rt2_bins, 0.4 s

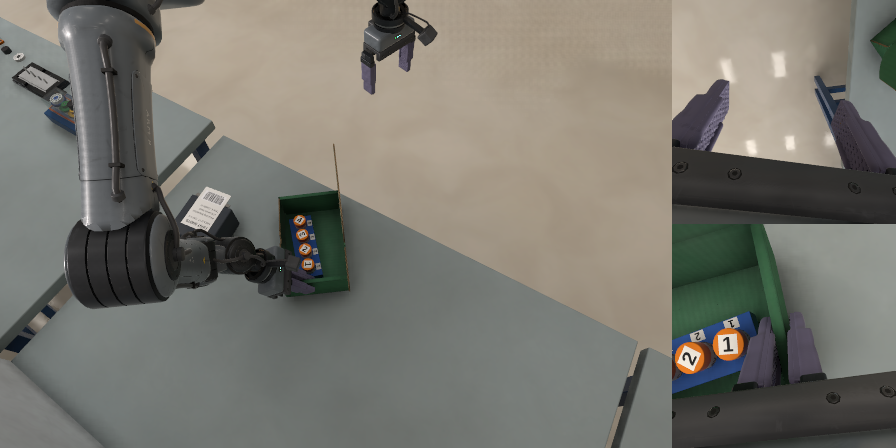R 173 -412 60, 57 -2 -82, -4 -100 0, 13. L 391 -30 283, -1 -4 -100, -81 -59 3, 94. Base. Camera 282 -748 932, -3 48 -87, 100 -6 -7

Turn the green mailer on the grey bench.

0 111 134 128 128 128 87 232 128 128 128 128 128 128 0 128 128 128
